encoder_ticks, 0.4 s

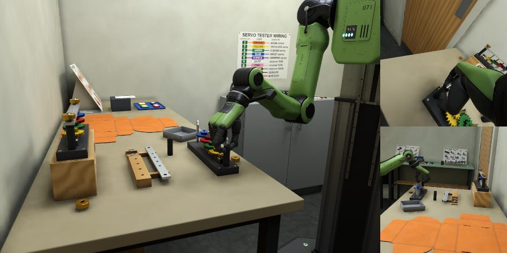R joints 12 -5 108 -82 -6, 537 -116 58, 2 2 -100, 99 10 2, 5, tips 17 33 106, 18 60 108, 7 45 63, -10 42 56. Torso joints 715. Base. Camera 1042 402 312, -58 -78 -24, -80 59 0
2186,1992,3278,1114,1977,5,17,33,106,18,60,108,7,45,63,-10,42,56,715,0,0,2048

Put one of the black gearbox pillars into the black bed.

2186,1991,3278,1115,1977,10,17,28,106,18,64,108,7,45,63,-10,41,56,715,0,0,2048
